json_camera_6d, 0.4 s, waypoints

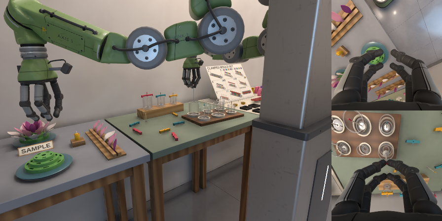R 144 -141 1129, 3 97 25, -84 16 -51, 0, tips 18 -8 147, 18 8 147, -18 6 147, -18 -7 146. L -331 11 559, 4 97 25, -5 26 -97, 16, tips 18 16 146, 18 -16 146, -18 -16 146, -18 16 146. Base. Camera 1149, -4 -97 -26
{"right": {"position": [0.144, -0.141, 1.129], "rotation": [0.537, 0.194, -0.821, -0.843, 0.161, -0.514], "gripper": 0.000, "thumb": [0.018, -0.008, 0.147], "index": [0.018, 0.008, 0.147], "middle": [-0.018, 0.006, 0.147], "ring": [-0.018, -0.007, 0.146]}, "left": {"position": [-0.331, 0.011, 0.559], "rotation": [0.998, -0.025, -0.054, -0.046, 0.256, -0.966], "gripper": 0.016, "thumb": [0.018, 0.016, 0.146], "index": [0.018, -0.016, 0.146], "middle": [-0.018, -0.016, 0.146], "ring": [-0.018, 0.016, 0.146]}, "base": [0.000, 0.000, 0.000]}

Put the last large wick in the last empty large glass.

{"right": {"position": [0.145, -0.085, 1.143], "rotation": [0.538, 0.195, -0.820, -0.842, 0.164, -0.513], "gripper": 0.000, "thumb": [0.018, -0.005, 0.146], "index": [0.018, 0.003, 0.145], "middle": [-0.018, 0.003, 0.145], "ring": [-0.018, -0.004, 0.145]}, "left": {"position": [-0.331, 0.011, 0.559], "rotation": [0.999, -0.029, -0.040, -0.031, 0.255, -0.966], "gripper": 0.016, "thumb": [0.018, 0.016, 0.146], "index": [0.018, -0.016, 0.146], "middle": [-0.018, -0.016, 0.146], "ring": [-0.018, 0.016, 0.146]}, "base": [0.000, 0.000, 0.000]}
